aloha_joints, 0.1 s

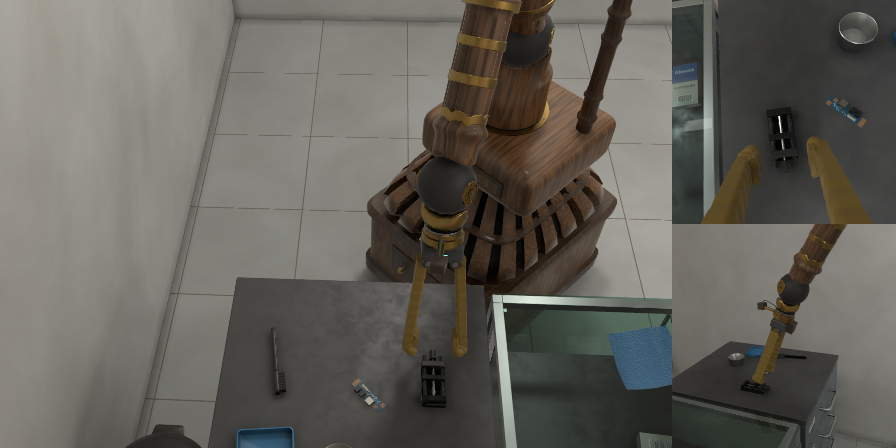R joints -27 25 120 -157 -16 -39, 715 395 78, 25 25 -94, 71 -71 0, 62. Camera 1306 829 1281, -41 -49 -77, -75 67 -2
[-0.472, 0.434, 2.100, -2.734, -0.283, -0.685, 0.45]

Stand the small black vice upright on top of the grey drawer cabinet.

[-0.472, 0.437, 2.103, -2.715, -0.274, -0.704, 0.45]
